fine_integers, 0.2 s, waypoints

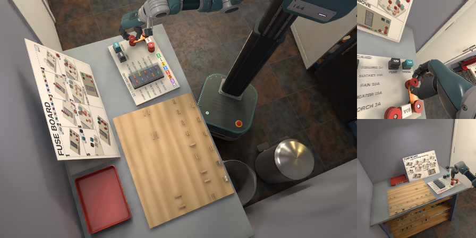R 190 -564 63, 2 -1 -100, 19 -98 1, 20, tips 16 29 124, 24 65 125, 6 64 125, -10 43 56, -22 42 51. Base. Camera 796 -244 1045, -32 -2 -95, -31 95 8
19047,-56425,6253,31190,2982,270,2035,1598,2881,12421,2355,6457,12513,589,6374,12482,-1042,4298,5586,-2205,4201,5111,0,0,0

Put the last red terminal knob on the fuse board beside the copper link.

19256,-56363,6233,31046,-4522,-50,537,1810,4212,12084,2312,5811,12365,575,5663,12213,-1016,4242,5585,-2166,4201,5123,-2,3,-1
